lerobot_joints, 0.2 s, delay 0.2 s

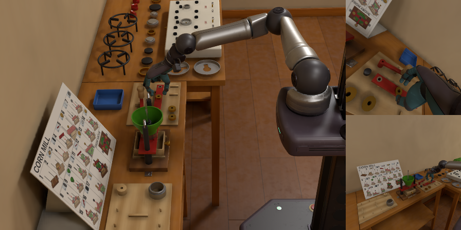R joints 80 88 84 94 -102 48 21, 577 -252 57, 1 0 -100, 100 -4 1, 33, tips 15 22 124, 24 70 125, 6 70 126, -9 41 59, -22 39 56. Torso joints 677. Base. Camera 390 1398 1279, 6 -78 -63, -100 -4 -5
{"j1.pos": 79.8, "j2.pos": 88.3, "j3.pos": 83.9, "j4.pos": 93.6, "j5.pos": -101.7, "j6.pos": 48.1, "j7.pos": 21.5, "grip.pos": 34, "thumb_x.pos": 15.1, "thumb_y.pos": 22.4, "thumb_z.pos": 124.2, "index_x.pos": 23.8, "index_y.pos": 69.9, "index_z.pos": 125.4, "middle_x.pos": 5.9, "middle_y.pos": 70.5, "middle_z.pos": 125.5, "ring_x.pos": -9.5, "ring_y.pos": 40.9, "ring_z.pos": 58.9, "little_x.pos": -21.7, "little_y.pos": 39.0, "little_z.pos": 56.4, "t1.pos": 676.6, "forward.pos": 0.0, "left.pos": 0.0, "turn_left.pos": 0.0}

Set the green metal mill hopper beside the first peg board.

{"j1.pos": 84.0, "j2.pos": 79.0, "j3.pos": 93.1, "j4.pos": 105.2, "j5.pos": -100.5, "j6.pos": 53.6, "j7.pos": 34.7, "grip.pos": 35, "thumb_x.pos": 15.2, "thumb_y.pos": 22.1, "thumb_z.pos": 124.2, "index_x.pos": 23.8, "index_y.pos": 70.8, "index_z.pos": 125.4, "middle_x.pos": 5.9, "middle_y.pos": 70.6, "middle_z.pos": 125.5, "ring_x.pos": -9.5, "ring_y.pos": 40.8, "ring_z.pos": 62.3, "little_x.pos": -21.6, "little_y.pos": 39.1, "little_z.pos": 58.7, "t1.pos": 674.4, "forward.pos": -0.1, "left.pos": 0.1, "turn_left.pos": 0.0}
